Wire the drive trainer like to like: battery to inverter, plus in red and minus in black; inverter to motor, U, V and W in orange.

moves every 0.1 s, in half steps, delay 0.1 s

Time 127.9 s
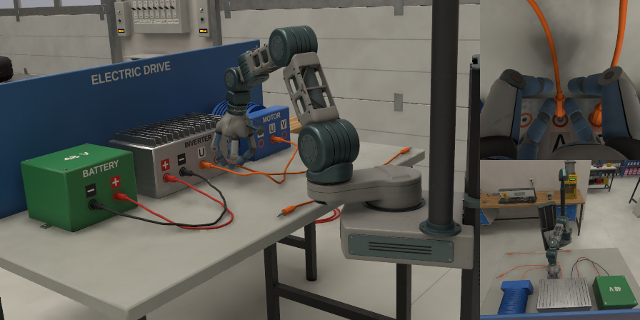C516 R481632719481597517402482491027t500474654i528500651m500519657r480500657e527541651

R485502512512500515500
R482500515508500509500
R476498522
R470498526
R468498527
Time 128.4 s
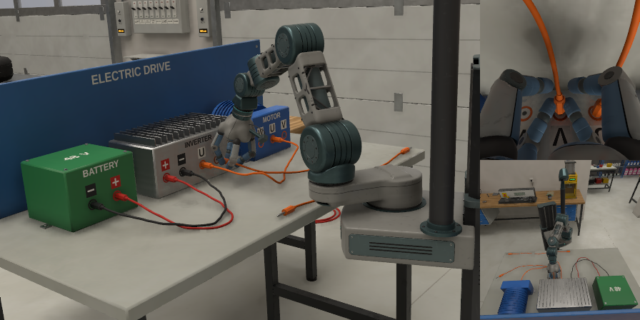C516 R480632720470592525405472489026t500474654i528500651m500518657r480500657e530540648

R468498527t500501500i503500500
hold
hold
R496502505
R505502497
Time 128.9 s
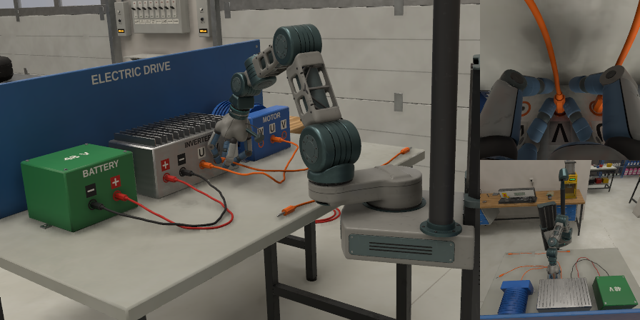C516 R477632722470592526405472489025t500475654i531500651m500518657r480500657e529541650

R506502496
hold
hold
Rm500460471r540500471
Rm500485493r515500493
Rm500501500r499500500
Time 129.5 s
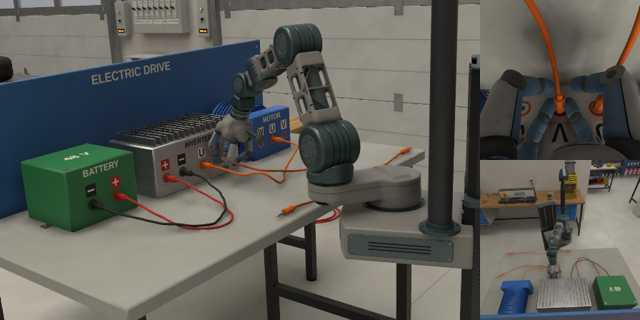C516 R477632722469591527405471488026t500475654i531500651m500519657r479500658e530541649

R503498497t500501500i497500500
R504494499i495500499m500499499
R511478499t500501500i492500499
R523462499i491500499m500497499r503500499
R545448511499502497500m500496499
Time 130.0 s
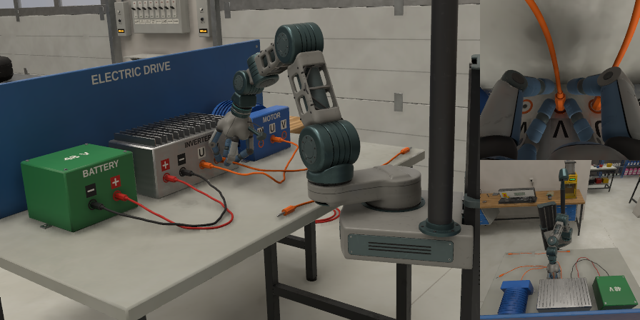C516 R479629722469591527405471488027t500476654i525500650m500521658r478500658e530540648

R563446525497504495500t500498501i500500503m500509499r492500499
R577450542496510492500t500496502i505500505m500510500r491500500
R585460554496514492500t500495502i507500506m500509500
R585468560497518495500t500496502i506500504
R587474563497520495500
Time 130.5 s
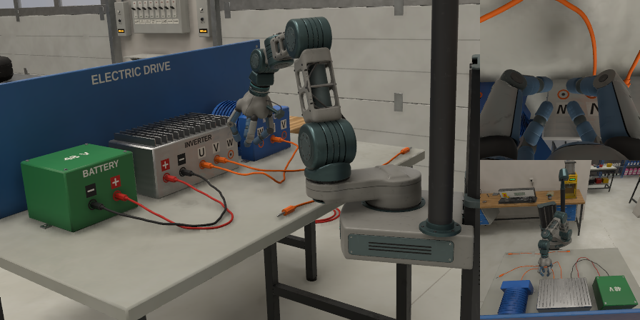C516 R497617731476593527403476496039t500472656i527500655m500529657r470500658e536537647

R587478563499522496500i503500501
R586484564501524498500i502500501
R585488566500524500500
R585490568500526500500e516514546
R585490568499526502500
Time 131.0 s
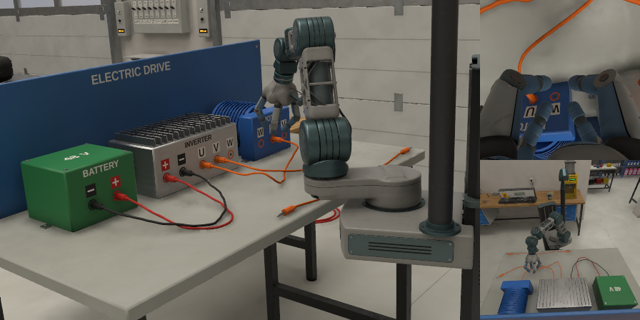C516 R520612748483594530404477516041t500470657i530500657m500530657r470500658e540537657

R583492568501526503500
R584494570501526503500
R584498570501528503500
R582498570501528503500
R584500570501528503500
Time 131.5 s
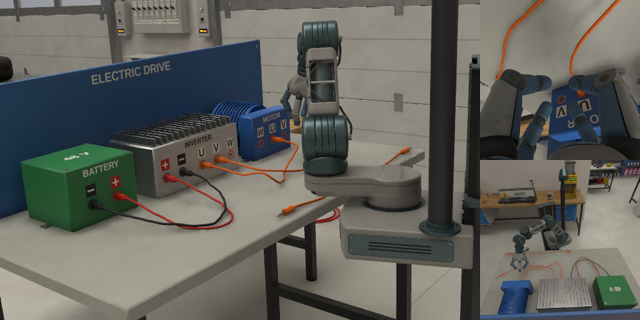C516 R541611766489593534411475539042t500470657i531500657m500530657r470500658e546541671

R583502572501528503500
R583504572501528504500
R582506571503528505500
R582508571503528505500
R577510568503526505500
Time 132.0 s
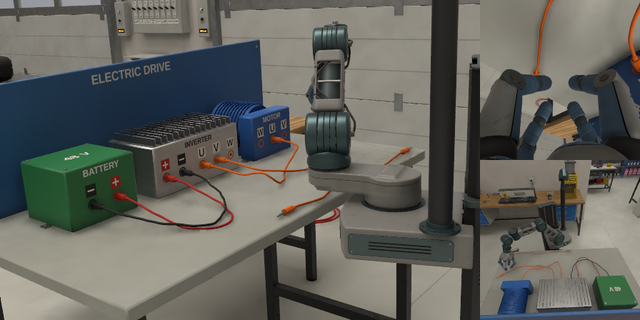C516 R563612785495593536425472560042t500470657i531500657m500530657r470500658e555546689

R572512562503524505500
R556516548503520503500
R536516531503514503500
R514510515
R504502506
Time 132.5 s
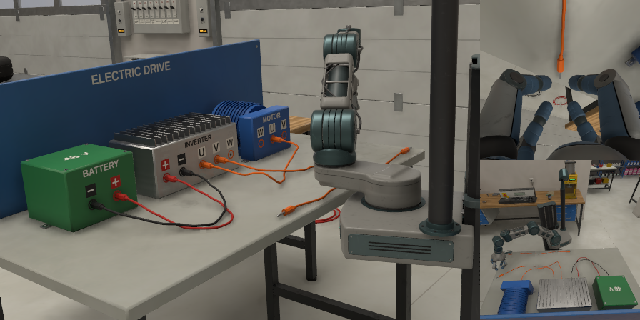C516 R577615798498593538437469572042t500470657i531500657m500530657r470500658e564553702

hold
hold
hold
R497508501494500498500
R495518503488500498500
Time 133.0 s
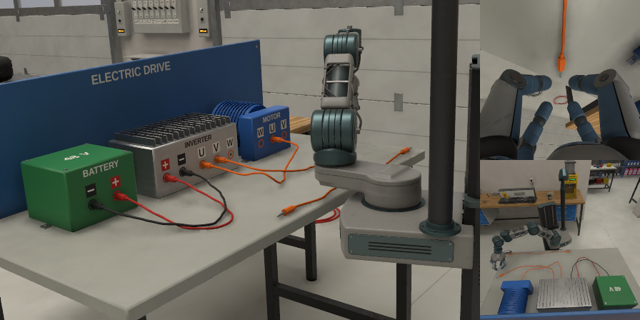C516 R577615798498593538437469571042t500470657i531500657m500530657r470500658e564553703

R492528504477502499500
R494530504471502499500
R494534506466502499500
R494542506466502499500
R496558507469502498500
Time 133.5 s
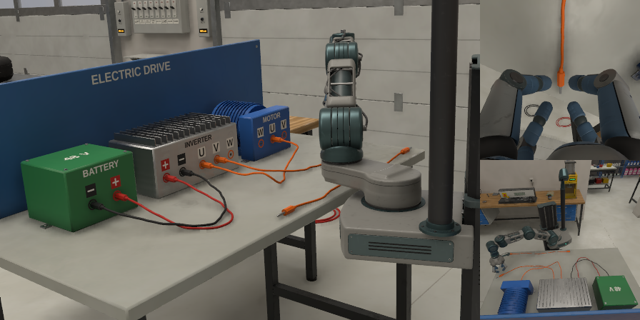C516 R576623798499599516438487577042t500470657i531500657m500530657r470500658e566560715

R494572504473502499500e509574562
R495570503
R498558499494500500500
R499540497
R498530499
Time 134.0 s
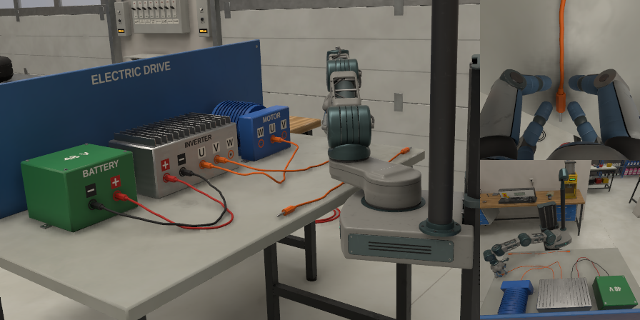C516 R575639799500600499439501579042t500470657i531500657m500530657r470500658e568573727

R499516502
R500504500
hold
hold
Rt500512500i488500500m500489500r512500500
R500502500
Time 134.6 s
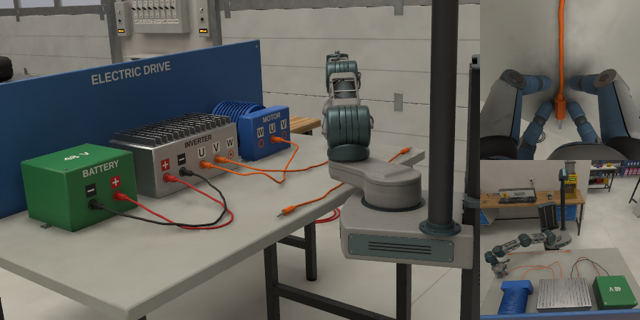C516 R575642799500600500439500579042t500470657i531500657m500530657r470500657e568575727

Rt500511500i488500500m500488500r512500500
Rt500502498i495500497m500495497r506500497
R500504500500500500500t500511492i482500488m500479487r522500487
Rt500525484i464500474m500459472r541500471
Rt500530480i458500465m500451461r550500459
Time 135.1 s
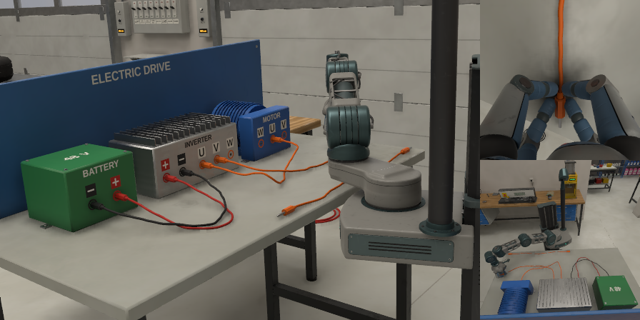C516 R575642799500600500439500579018t500485655i515500654m500521657r479500657e568575727

Rt500529481i460500466m500451460r550500458
Rt500528480
Rm500452459
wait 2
Rt500497497i496500494
Rt500488496i509500499
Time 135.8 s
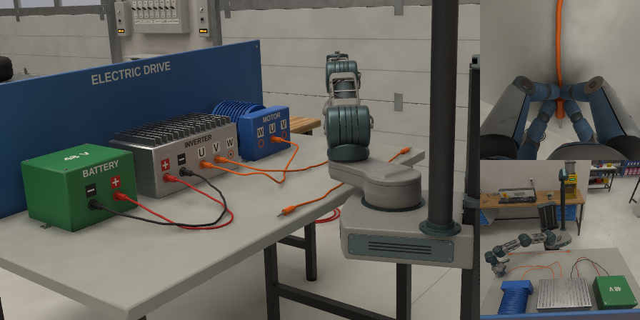C516 R575642799500600500439500579013t500488654i512500654m500520657r480500657e568575727

Rt500488496
Rt500484500i509500499
Rt500494503i509500498
Rt500500504i510500499
hold
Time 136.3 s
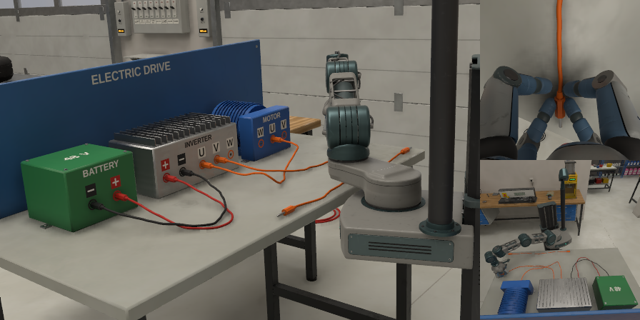C516 R575642799500600500439500579030t500471651i522500651m500519657r480500657e568575727

hold
hold
hold
R499482497
R496460494502500501500
R492440487511496499500
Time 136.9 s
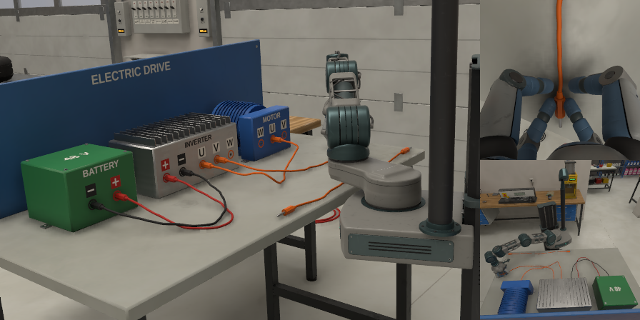C516 R575641799500600500439500579027t500474654i529500651m500519657r480500657e568574727

R487434477519490500500
R478442470526482498500
R480458466525476496500
R477472467519472494500
R477478469511468491500
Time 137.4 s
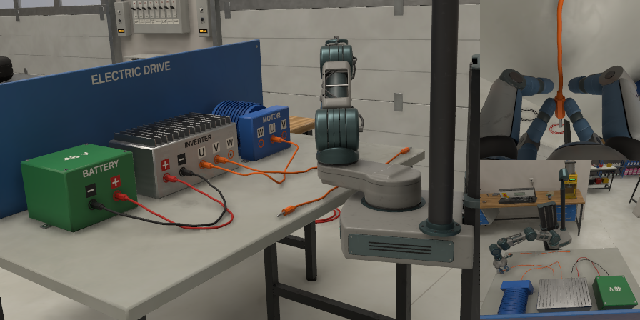C516 R571627793500599517430488570027t500474654i529500651m500519657r480500657e561560711

R477484469508466490500e471484454
R476490471504464489500
R476494471502464488500
R475496475502464488500
R473500474504466489500
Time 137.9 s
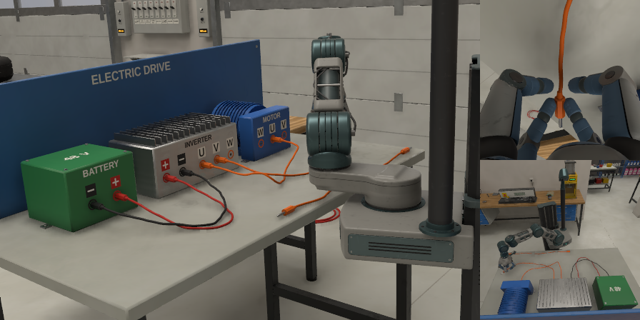C516 R565624786502597524411491545027t500474654i529500651m500519657r480500657e554555699

R471502473502466488500
R470504475503466486500
R470508477501466485500
R467510479497470482500
R463514484495472477500
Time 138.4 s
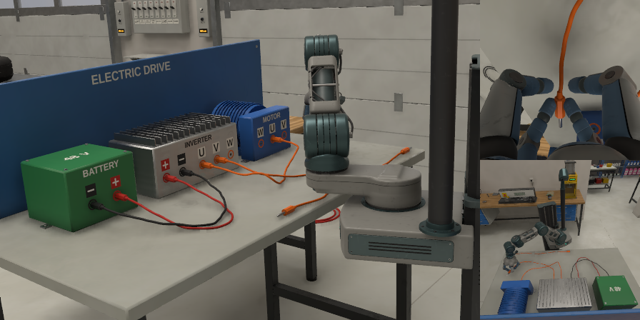C516 R558624779505596528401501515027t500474654i529500651m500519657r480500657e548551690

R457520490494476475500
R453524495493482477500
R459524503495490484500
R467522510
R482512509
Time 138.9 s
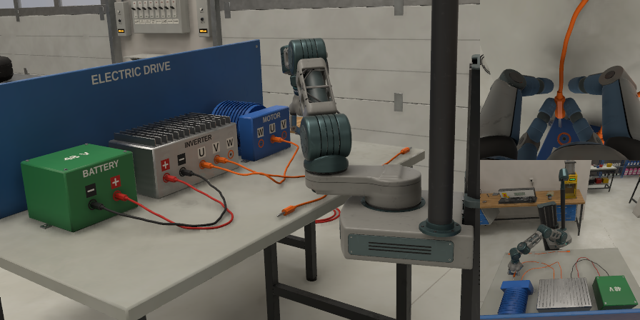C516 R548629777517595525402519495027t500474654i529500651m500519657r480500657e538554691

R492504504
hold
hold
R488500511
R476498522
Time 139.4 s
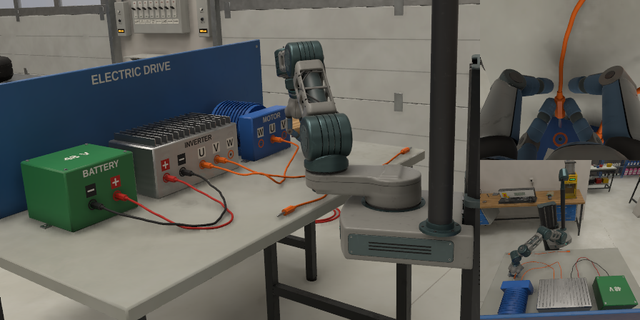C516 R545631778518595525402520496027t500474654i529500651m500519657r480500657e537555692

R473500525
R479500518500498500500
R485498514
R485500512
R485500514
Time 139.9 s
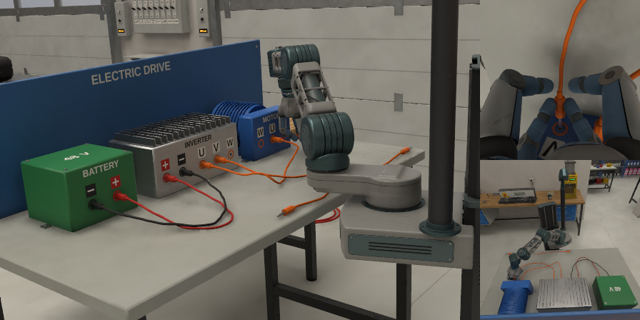C516 R540631783518595525402520495027t500474654i529500651m500519657r480500657e535558697

R487500513
R491500508
hold
hold
R499500502508496507500
